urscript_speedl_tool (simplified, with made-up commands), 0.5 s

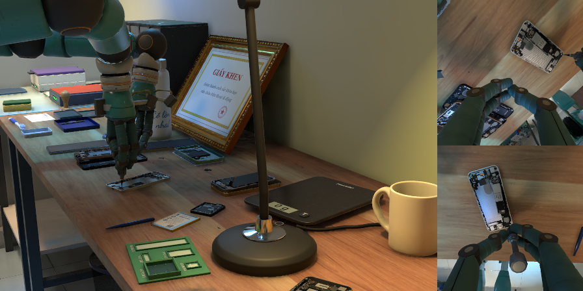R -203 326 1171, 1 100 0, 53 -1 -85, 4, tips 0 -11 145, 12 8 146, -12 12 145. L -202 335 1324, -20 95 -24, -33 -29 -90, 0, tips 0 4 144, 12 -4 146, -12 -5 146. Base. Camera 391, -1 25 97, 100 2 0

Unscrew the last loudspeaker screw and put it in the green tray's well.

right: speedl(in_tool([0.001, -0.001, 0.008, 0.00, 0.00, 0.00]), a=5)
right: rq_move(255)
right: set_thumb([0.000, 0.000, 0.000])
right: set_index([0.000, 0.000, 0.000])
right: set_middle([0.000, 0.000, 0.000])
left: speedl(in_tool([0.000, 0.000, 0.000, 0.00, 0.00, 0.00]), a=5)
left: rq_move(255)
left: set_thumb([0.000, 0.000, 0.000])
left: set_index([0.000, 0.000, 0.000])
left: set_middle([0.000, 0.000, 0.000])
set_base([0.000, 0.000, 0.000])
